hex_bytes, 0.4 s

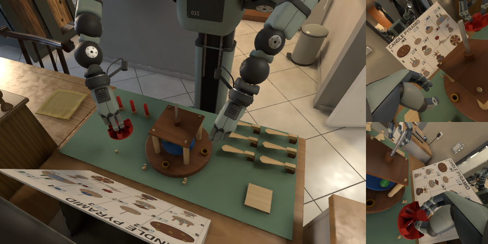R -204 482 423, 2 100 -4, 39 -4 -92, 20, tips 12 18 104, 21 52 106, 5 50 105, -8 34 49. L 84 495 387, -17 98 8, 46 0 89, 24, tips 13 -22 104, 20 -59 105, 6 -58 105, -8 -34 56. Base. Camera 646, -2 75 66, 100 2 0

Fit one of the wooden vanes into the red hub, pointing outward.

B3C92A49F8297F5868EEF8008008008008008008008008007F480D7F24109E59F5802650730B7480080080080081380080080D804800800800800800800
